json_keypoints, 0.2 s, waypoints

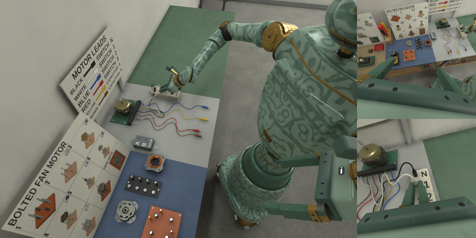R 485 -482 56, 65 -39 -66, -50 -86 1, 10. L 391 246 480, 55 -40 -73, -75 -62 -22, 110. Base. Camera 614 317 883, -15 -57 -81, -96 29 -2
{"right": {"points": [407.5, -436.1, 135.3, 492.7, -469.3, 56.0, 477.4, -495.6, 56.5]}, "left": {"points": [324.2, 294.3, 567.6, 341.9, 205.5, 465.4, 439.2, 286.7, 494.5]}, "base": [0.0, 0.0, 0.000]}

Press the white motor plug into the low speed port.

{"right": {"points": [408.2, -436.4, 122.8, 489.9, -473.0, 42.2, 479.7, -490.6, 42.4]}, "left": {"points": [325.8, 293.3, 567.3, 343.4, 204.7, 465.0, 440.7, 285.8, 494.0]}}
